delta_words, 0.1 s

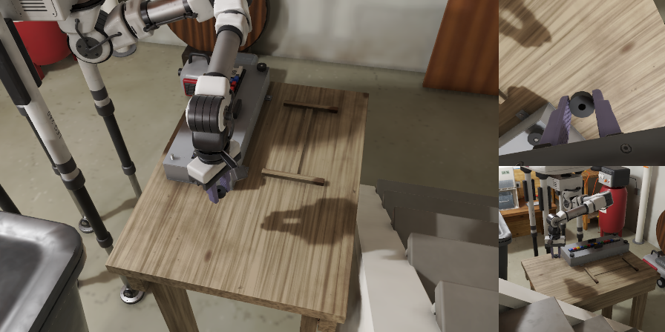R -92 745 597, 1 100 -1, -62 0 -79, 28. Base. Camera 856, -3 74 67, 100 4 0

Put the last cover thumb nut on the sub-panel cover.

R left 39 away 44 ccw 25 tipleft 1 close 4 B500500500
